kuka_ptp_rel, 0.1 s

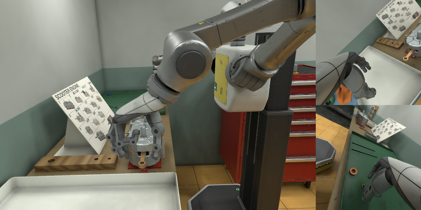R joints 5 94 -15 85 132 -69 -76, 454 -626 826, -3 2 -100, 48 88 0, 11, tips 16 31 122, 18 70 124, 7 47 80, -11 43 71. L joints 28 128 -43 111 136 -35 -24, 459 598 1003, 0 0 -100, -97 25 0, 58, tips 13 -14 134, 26 -88 135, 7 -88 135, -11 -44 71. Torso joints 613. Base. Camera 405 1033 1243, 2 -96 -30, -100 -1 -4

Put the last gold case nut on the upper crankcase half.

R: PTP_REL {A1 0.49, A2 -0.99, A3 -0.38, A4 -0.30, A5 -0.90, A6 -0.25, A7 -0.34}
R: GRIP(11.6)
L: GRIP(58.7)
